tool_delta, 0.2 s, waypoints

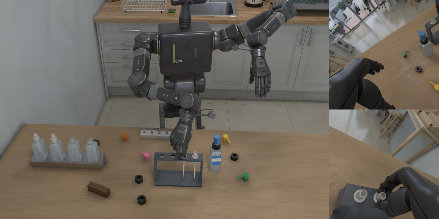R 59 983 1072, 0 100 0, -43 0 -90, 9, tips 14 31 124, 24 57 126, 6 55 125, -10 40 61, -21 39 55. L 399 828 1338, 0 100 0, -8 0 100, 96, tips 15 12 123, 21 -106 124, 4 -106 125, -13 -107 122, -28 -104 102. Base. Camera 2014, -1 57 82, 100 2 0

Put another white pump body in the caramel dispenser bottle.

R500500451500500500491t502507499i499496498m500498499r500501497l500501498 L499500500 B500500500
